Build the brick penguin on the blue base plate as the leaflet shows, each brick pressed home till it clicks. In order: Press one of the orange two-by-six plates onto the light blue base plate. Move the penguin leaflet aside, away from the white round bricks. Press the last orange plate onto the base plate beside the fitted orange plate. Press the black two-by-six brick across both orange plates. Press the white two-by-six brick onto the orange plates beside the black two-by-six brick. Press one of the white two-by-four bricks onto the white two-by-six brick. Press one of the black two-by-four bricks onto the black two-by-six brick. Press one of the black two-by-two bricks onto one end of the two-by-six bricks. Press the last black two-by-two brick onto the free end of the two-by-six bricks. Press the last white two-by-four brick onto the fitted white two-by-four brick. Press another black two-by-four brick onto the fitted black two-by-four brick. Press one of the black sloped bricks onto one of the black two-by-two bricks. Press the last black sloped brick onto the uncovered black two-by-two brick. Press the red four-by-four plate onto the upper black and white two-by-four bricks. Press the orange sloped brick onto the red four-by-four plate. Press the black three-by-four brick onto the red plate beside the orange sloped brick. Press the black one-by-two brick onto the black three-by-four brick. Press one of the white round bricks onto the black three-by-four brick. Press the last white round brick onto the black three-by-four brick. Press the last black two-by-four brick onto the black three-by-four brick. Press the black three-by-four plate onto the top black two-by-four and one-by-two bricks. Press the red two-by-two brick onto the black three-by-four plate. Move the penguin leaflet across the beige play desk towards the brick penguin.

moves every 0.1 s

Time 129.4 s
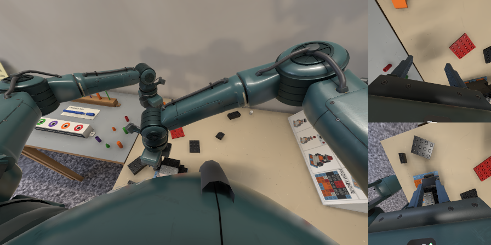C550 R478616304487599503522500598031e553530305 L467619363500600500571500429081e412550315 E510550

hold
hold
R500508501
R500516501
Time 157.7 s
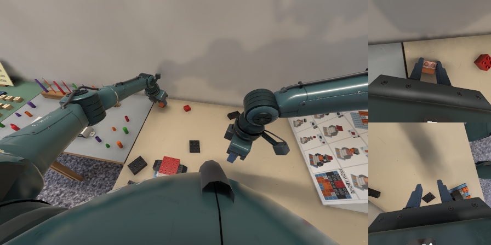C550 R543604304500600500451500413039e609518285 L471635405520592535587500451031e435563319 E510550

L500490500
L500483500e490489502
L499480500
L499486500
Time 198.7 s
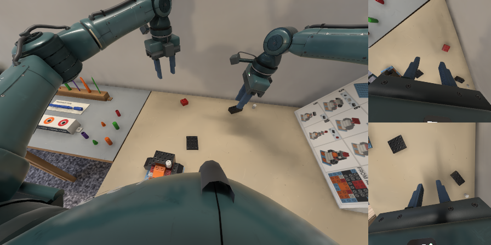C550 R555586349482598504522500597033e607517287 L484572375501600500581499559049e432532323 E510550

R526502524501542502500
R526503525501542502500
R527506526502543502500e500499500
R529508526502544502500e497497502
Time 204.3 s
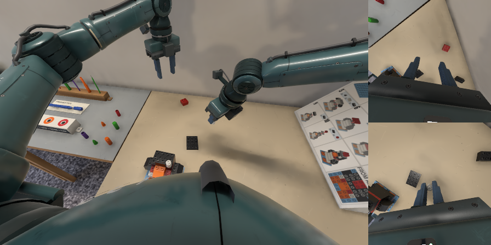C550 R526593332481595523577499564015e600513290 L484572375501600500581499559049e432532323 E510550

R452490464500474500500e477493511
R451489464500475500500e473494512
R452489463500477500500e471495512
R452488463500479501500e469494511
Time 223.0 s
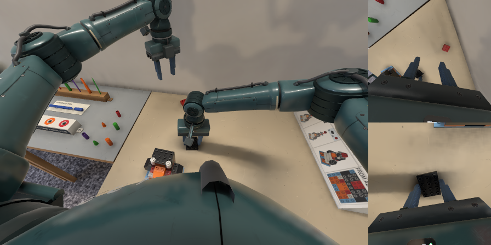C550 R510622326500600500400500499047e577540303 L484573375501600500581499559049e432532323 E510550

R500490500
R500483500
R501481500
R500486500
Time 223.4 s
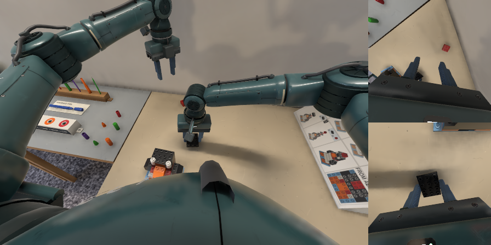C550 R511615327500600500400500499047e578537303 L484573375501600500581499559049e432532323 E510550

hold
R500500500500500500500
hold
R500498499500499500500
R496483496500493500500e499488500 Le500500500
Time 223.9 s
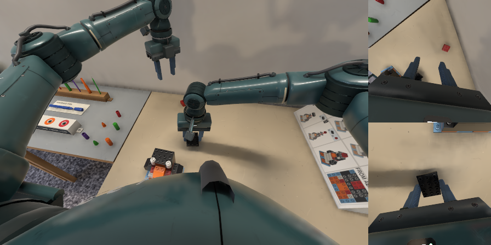C550 R510614326500600500400500498047e578536303 L484573375501600500581499559049e432532323 E510550

R492467492500486500500e498480500
R489456488500474500500e498475499
R487453485500465500500e496477499
R484456482500460500500e493478499
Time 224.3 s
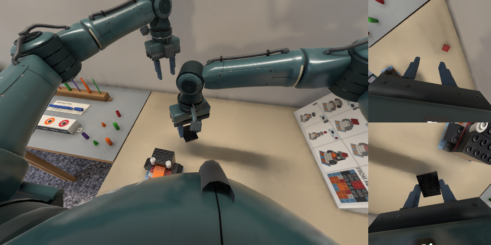C550 R505595321500600500409500458047e577526303 L484573375501600500581499559049e432532323 E510550

R481464478500460500500e489484500
R477475473499460500500e484488501
R473484468499461500500
R468491463500461500500
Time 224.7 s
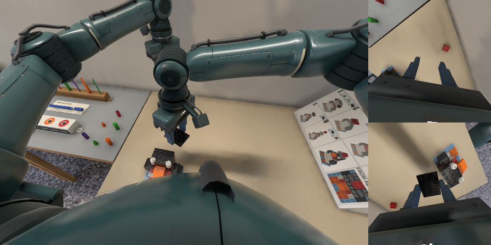C550 R495585309500600499448499415047e571521303 L484573375501600500581500559049e432532323 E510550

R467497463500464500500
R474508472500475500500
R484515483500486500500
R493514492
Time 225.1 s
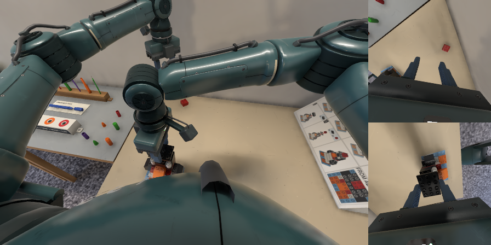C550 R486589298500600500478500402047e560523304 L484573375501600500581499559049e432532323 E510550

R498508498
R500504500
hold
hold
hold
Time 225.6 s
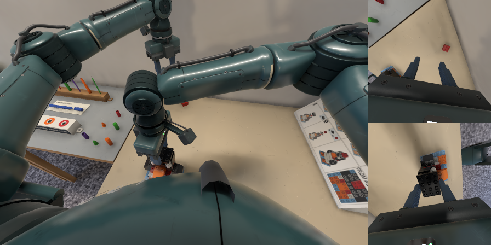C550 R485590298500600500478500402047e560524304 L484573375501600500581499559049e432532323 E510550

R501503500499500500500
R501506500
R501507500
R500505500e499500500
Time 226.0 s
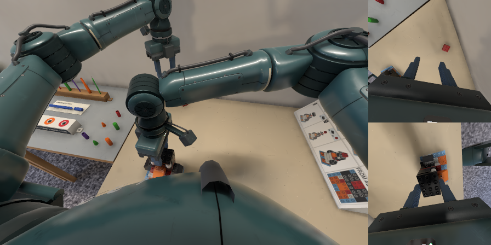C550 R486593298500600499478499402047e560525305 L484573375501600500581499559049e432532323 E510550

R500503499e499499500
Re499499500
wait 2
R500505500
R500509500
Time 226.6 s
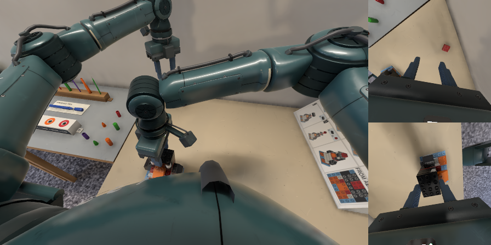C550 R486593298500600499478499403047e560525305 L484574375501600500581499559049e432532323 E510550

hold
R500509500
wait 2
R500505500
R500501500499500500510
R500500500499500500508
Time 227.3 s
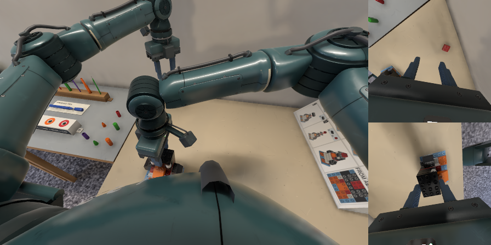C550 R486593298500600499478499402048e560525305 L484574375501600500581499559049e432532323 E510550

hold
hold
R500498500
R500492500
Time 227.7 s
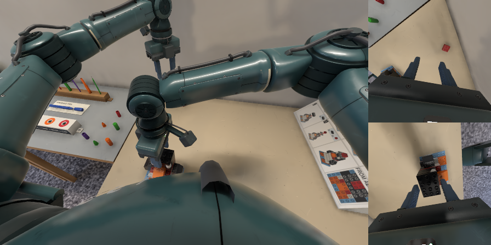C550 R486593298500600498478498403055e560525305 L484573375501600500581499559049e432532323 E510550

R500486500
R500489500
hold
hold
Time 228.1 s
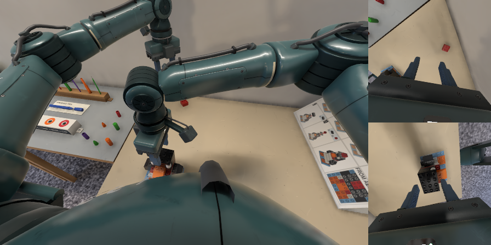C550 R486589298500600498478498403055e560524304 L484573375501600500581499559049e432532323 E510550

R500501500500500500467
hold
hold
hold
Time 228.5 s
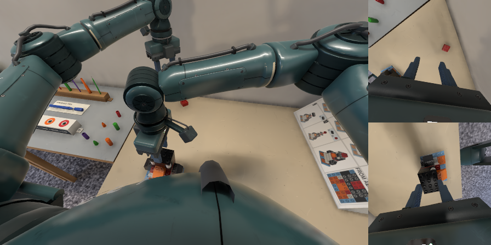C550 R486589298500600498478498403036e560524304 L484573375501600500581499559049e432532323 E510550

hold
hold
hold
R500504499501500500500
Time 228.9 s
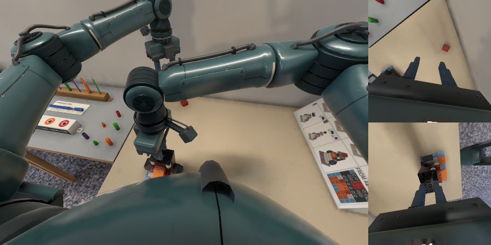C550 R486589298500600499478499403022e560524304 L484574375501600500581499559049e432532323 E510550

R500510499
R500515499501501500500
R500515500
R500517500
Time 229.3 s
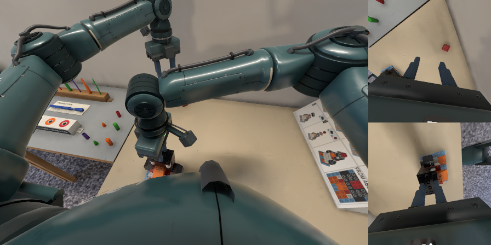C550 R486592298500600501478500403022e560525305 L484573375501600500581499559049e432532324 E510550

R500515500
R500508500e500501500
R500503500e498497499
R500501500
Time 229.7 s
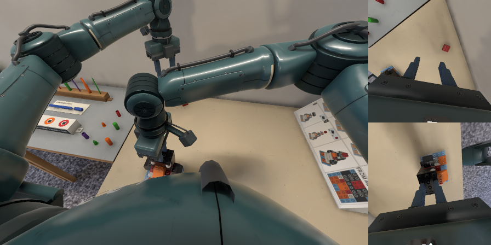C550 R486591298500600500477500403022e560523304 L484573375501600500581500559049e432532323 E510550

hold
hold
hold
R500490500 L504503502499514499500
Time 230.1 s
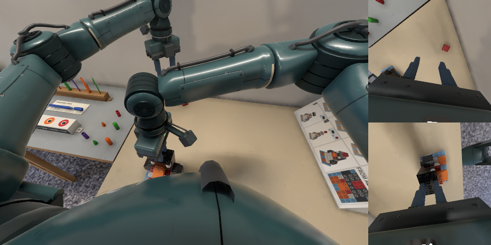C550 R486591298500600500477500403022e560523304 L484573375501600500582499558049e432532323 E510550

R502480500 L508507504498530498500
R514482502500505500500 L508509504497539498500
R528494503500511500500 L507510503497543499500
R541506505500519500500 L506510502497545500500
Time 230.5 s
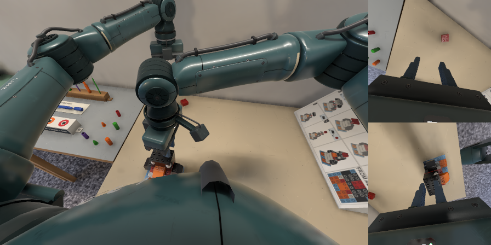C550 R492585298500600500470500405022e566520304 L487576377501600495599499511049e438533324 E510550

R548514506500526500500e547502493 L504510502496545501500e518498502
R551518506499531500500e549504490 L503509502496545501500
R551519506499534500500e550504486 L503508502497545501500
R551519505500535500500 L503508502498545501500
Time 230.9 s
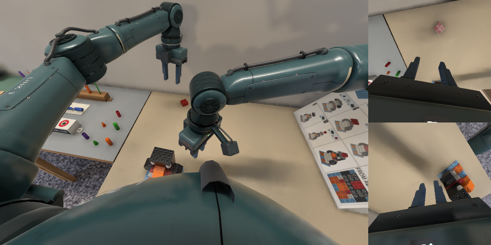C550 R515594301499600499428499431022e586522299 L489581378493599490581500441049e446533325 E510550

R552519505500535500500 L502508503498545502500
R551518506500531500500 L502508504498544503500
R549517506500526499500 L503509504499545503500
R541515504500518499500 L503508504499545503500
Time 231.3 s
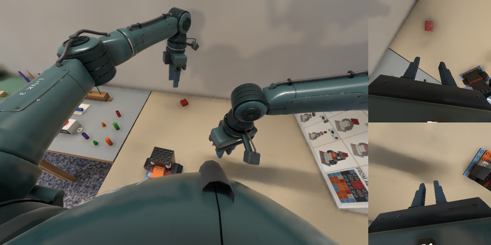C550 R534600303499600500407499464022e606526289 L490584379485599494536500407049e451534325 E510550

R531512503500509499500e523503482 L502508504500545503500e499499500
R517506502500503500500 L503508505501545504500e496498500
R506502501 L503509506501545504500e494501500
L505510506501545504500e493502500
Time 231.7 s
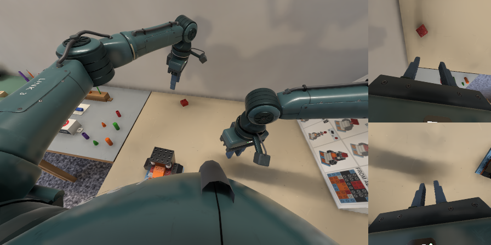C550 R543604304499600500404499472022e612528284 L491588381479597508464500407049e450534325 E510550

L505511506502545503500e488503501
L507512507503544502500e486503501
L509517508503541502500
L515531511502526501500
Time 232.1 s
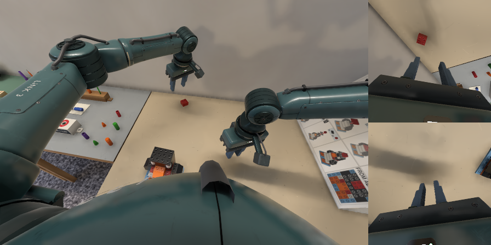C550 R543603304499600500404499472022e612528284 L495594384484596523417500445049e446536325 E510550

L521545514500510500500
L519547512500502500500
L513538507
L506521504
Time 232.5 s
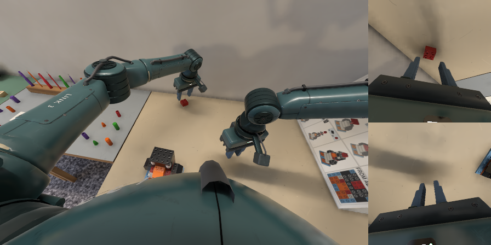C550 R543603304499600500404499472022e612527284 L502612389485596524414500448049e457546323 E510550

hold
hold
hold
hold
L499506500500501500500
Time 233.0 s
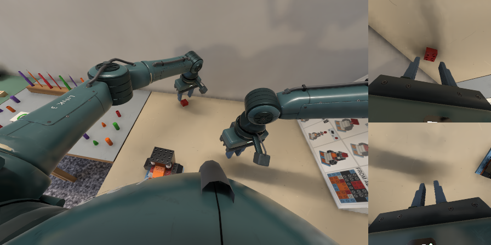C550 R543603304499600500404499472022e612527284 L502612389486596524414500448049e459547323 E510550

L499512501500503500500
L499516501
L501516501
L501512500
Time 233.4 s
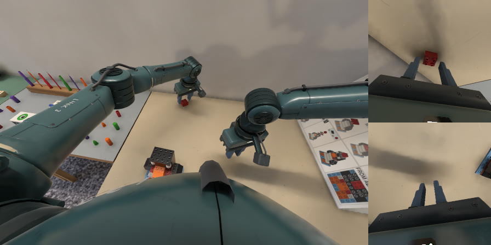C550 R543603304499600500404499472022e612527284 L502618389486596524413500450049e460550322 E510550

L501508500
hold
hold
hold
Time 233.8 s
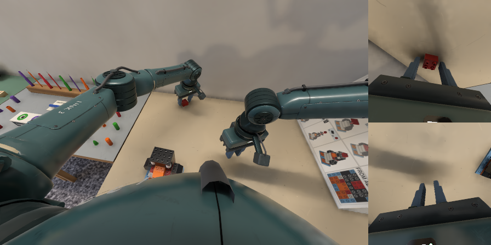C550 R543603304499600500404499472022e612527284 L502620389486596524413500450049e461551322 E510550

L499500500500500500460
L499500500500500500460
L500500500500500500460
L500500500500500500466
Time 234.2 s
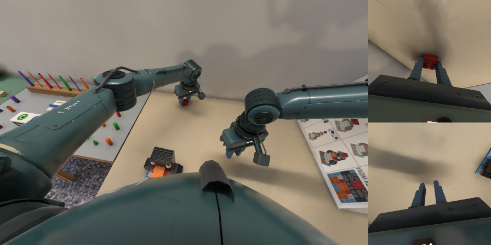C550 R543603304499600500404499472022e612527284 L502620389486596524413500450031e461551322 E510550

hold
L500500500
L500497500
L501492500
L500486500
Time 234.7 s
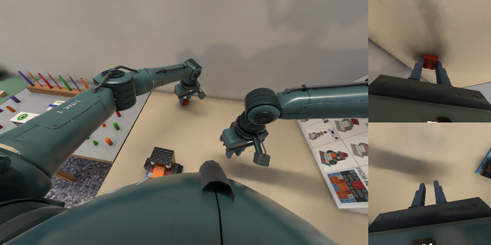C550 R543603304499600500404499472022e612527284 L502619389486596524413500451031e460550322 E510550

L500481500
L500483500
L500491500
L500498500
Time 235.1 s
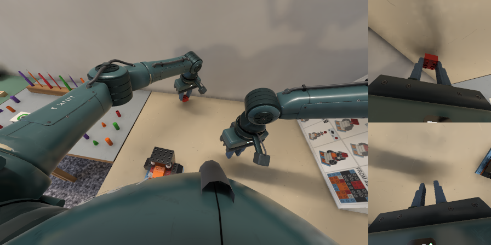C550 R543603304499600500404499472022e612528284 L502613389486596524413500450031e458547323 E510550

hold
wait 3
L499501499e500496502
Le499497501
hold
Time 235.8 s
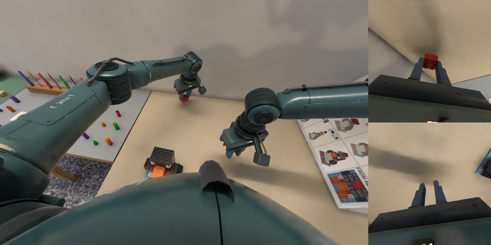C550 R542603304499600500404499472022e612527284 L502613389486596524413500450031e458547323 E510550

L500500500
R500500500
L500498498
L498490485
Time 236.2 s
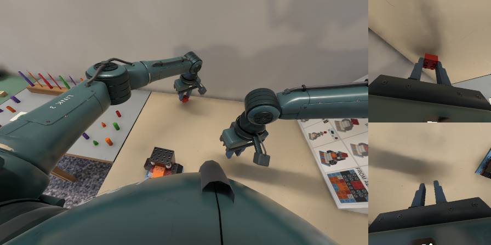C550 R542604304499600500404499472022e612528284 L502612388486596524413500450031e458547323 E510550

L494481470
L491477455
L490478447e459485501
L490480443e463486498
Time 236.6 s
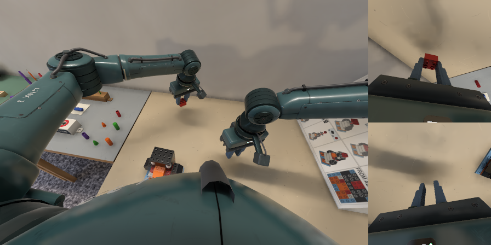C550 R543603304499600500404499472022e612527284 L498603369487596525413501451031e440541324 E510550

L489482441499499501500e470487497
L488482440499495501500
L488482440498491501500
L489481440498481500500
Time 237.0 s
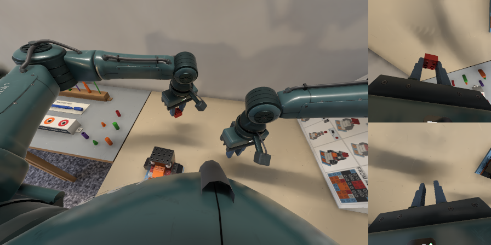C550 R543603304499600500404499472022e612527284 L494596347485596524416500445031e429536323 E510550

L489481440498472500500e494493499
Re500498500 L489481440499466500500e500481500
L489480439499463500500e504469499
L488482438499465501500e504474499
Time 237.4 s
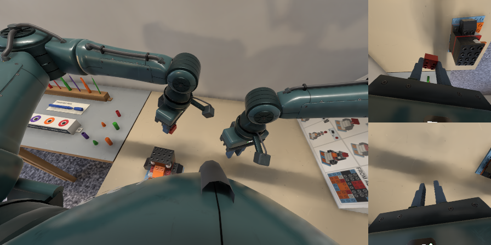C550 R543603304499600500404499472022e612527284 L489588322478596514449501414031e428529322 E510550

L489484440498470500500e502485499
L491493452498481500500
L494501466499490500500
L497505481
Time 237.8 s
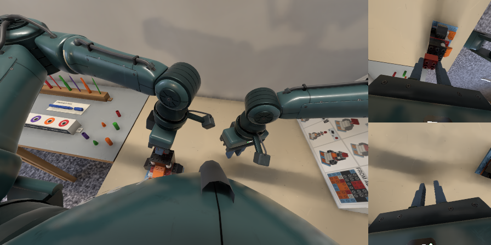C550 R543603304499600500404499472022e612527284 L485585300475597506477500403031e429526322 E510550

L499505493
L500503499
L501501500500499500500
hold
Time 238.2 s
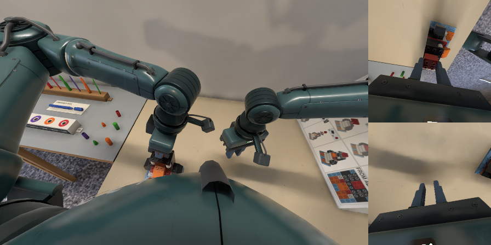C550 R543603304499600500404499472022e612527284 L485586299475597506479500402031e429527322 E510550

L500500500
hold
L499504502
L498507503501501501500
L498507503
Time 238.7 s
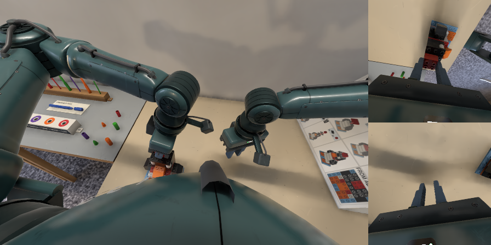C550 R543603304499600500404499472022e612527284 L485588300474596506478500402031e429527322 E510550

L499505501
L500503500
hold
L500501500
hold
L500502500
L500506500
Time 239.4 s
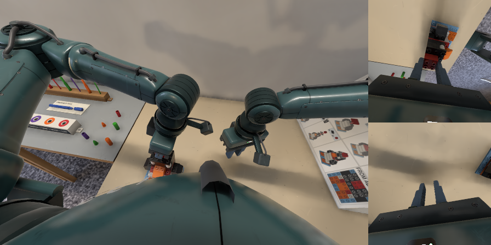C550 R543603304499600500404499472022e612527284 L485589300474596507478501403031e429528322 E510550

L499510500500500499500
L499509500
hold
L499505500
L499503500
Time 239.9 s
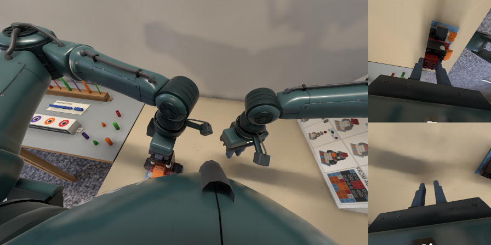C550 R542603304499600500404499472022e612527284 L484590301474596507478501403031e429529323 E510550

hold
hold
L500501500499499500510
L500501500499499500508
hold
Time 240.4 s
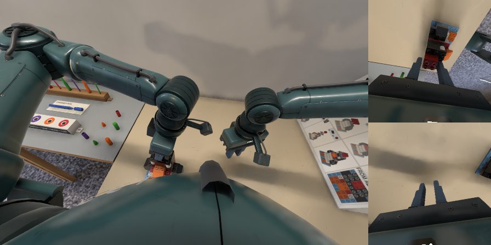C550 R543603304499600500404499472022e612527284 L485590300474596506478500402039e429529322 E510550

hold
hold
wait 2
L500488500
L500476499
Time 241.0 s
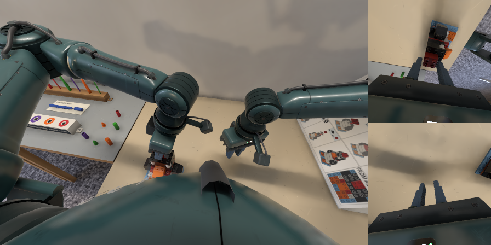C550 R543603304499600500404499472022e612527284 L485587300474596506478500402039e429528322 E510550

L500473499e497476497
L499478499e499472495
L499487500499500501500e500480496
hold
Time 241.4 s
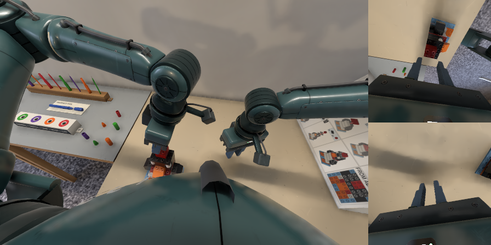C550 R543603304499600500404499472022e612527284 L484579300473596505478499402039e428519321 E510550

hold
L500500500
hold
B500498500
B500494500
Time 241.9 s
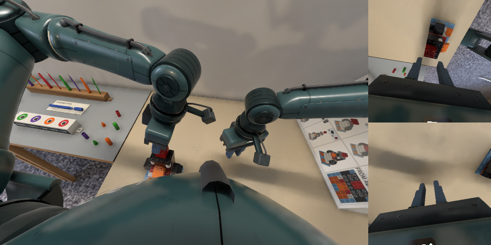C550 R543603304499600500404499472022e612527284 L484579300473596505478499402039e429518321 E510550

B500488500
B500484500
B500480500
B500476500
